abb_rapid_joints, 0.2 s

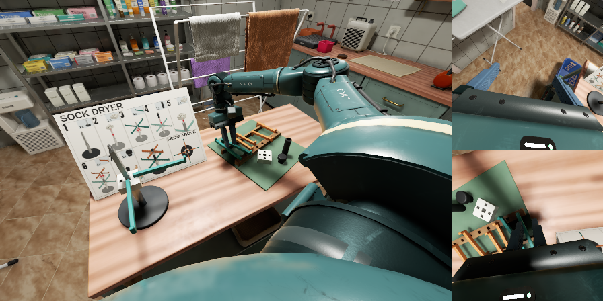R joints 87 59 -102 73 -79 92 -155, 448 -419 109, -32 7 -95, 21 98 0, 19. L joints 59 121 -54 138 -108 44 47, 375 444 328, 76 14 -63, 18 -98 0, 110. Torso joints 471. Base. Head -43 44. Camera 89 -57 553, 53 -50 -69, -69 -73 0
T_ROB_R: MoveAbsJ [86.9,58.5,-102.4,72.6,-78.8,92.4,-154.6], vmax, fine, tool0;
T_ROB_R: g_MoveTo 18.9;
T_ROB_L: MoveAbsJ [58.9,121.4,-53.7,137.6,-107.7,43.8,47.0], vmax, fine, tool0;
T_ROB_L: g_MoveTo 110.0;
Set_torso [470.9];
Set_base [0.0,0.0,0.0];
Set_head [-43.5,43.5];

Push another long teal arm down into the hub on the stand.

T_ROB_R: MoveAbsJ [87.2,60.7,-105.1,75.4,-81.8,88.2,-161.9], vmax, fine, tool0;
T_ROB_L: MoveAbsJ [58.9,121.3,-53.6,137.5,-107.6,43.9,47.0], vmax, fine, tool0;
Set_base [0.1,0.0,0.0];
